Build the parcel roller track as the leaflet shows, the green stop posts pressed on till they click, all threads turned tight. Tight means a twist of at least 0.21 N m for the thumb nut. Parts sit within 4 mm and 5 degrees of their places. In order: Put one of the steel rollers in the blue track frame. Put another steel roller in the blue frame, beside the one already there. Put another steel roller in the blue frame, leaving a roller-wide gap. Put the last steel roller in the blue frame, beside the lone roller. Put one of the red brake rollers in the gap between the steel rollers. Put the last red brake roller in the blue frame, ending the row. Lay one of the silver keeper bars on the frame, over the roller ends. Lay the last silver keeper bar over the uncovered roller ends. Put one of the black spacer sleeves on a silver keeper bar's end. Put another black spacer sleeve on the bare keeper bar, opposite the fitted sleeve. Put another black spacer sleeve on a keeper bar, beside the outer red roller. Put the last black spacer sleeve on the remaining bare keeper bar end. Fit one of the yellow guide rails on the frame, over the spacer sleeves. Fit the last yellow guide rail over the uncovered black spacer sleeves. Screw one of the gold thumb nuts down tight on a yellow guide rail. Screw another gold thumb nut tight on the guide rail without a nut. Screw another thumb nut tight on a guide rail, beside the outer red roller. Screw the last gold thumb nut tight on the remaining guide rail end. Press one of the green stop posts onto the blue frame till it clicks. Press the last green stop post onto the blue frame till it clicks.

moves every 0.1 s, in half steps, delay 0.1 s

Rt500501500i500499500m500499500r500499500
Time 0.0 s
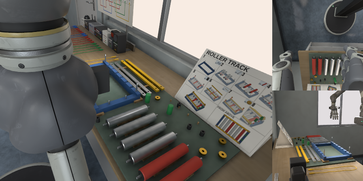C536 R485562281500600500448500585152t500408676i530590678m500590678r470590678e403441300

R500502500t500509500i500491500m500491500r500491500
R500508500t500512500i500488500m500488500r500488500
R500508500t500511499i500489499m500489499r500489499
Rt500508499i500490499m500490499r500490499
Rt500507500i500489500m500489500r500489500
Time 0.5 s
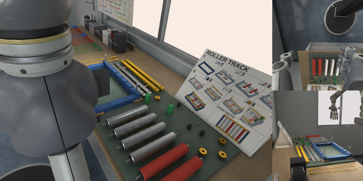C536 R485563280500600500448500585135t500419676i530578678m500578678r470578678e403441300

Rt500506500i500488500m500488500r500488500
Rt500507500i500488500m500488500r500488500
Rt500507499i500488500m500488500r500488500
Rt500508499i500488500m500488500r500488500 B495500498
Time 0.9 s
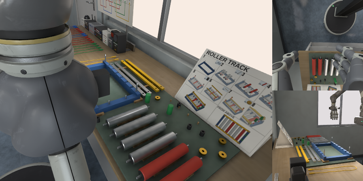C536 R485563280500600500448500585114t500427676i530564678m500564678r470564678e403441300

Rt500509499i500488500m500488500r500488500 B482500494
Rt500510500i500488500m500488500r500488500 B467500489
Rt500511500i500488500m500488500r500488500 B455501485
Rt500511500i500488500m500488500r500488500 B447501482
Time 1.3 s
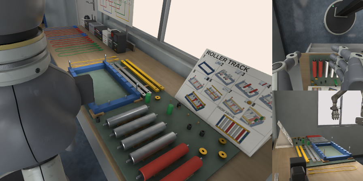C536 R478563275500600500449500586090t500436676i530549678m500549678r470549678e397441295

Rt500511500i500488500m500488500r500488500 B445501483
Rt500511500i500495500m500495500r500495500 B449501484
Rt500512500i500495500m500495500r500495500 B457501486
Rt500512500i500496500m500496500r500496500 B469500490
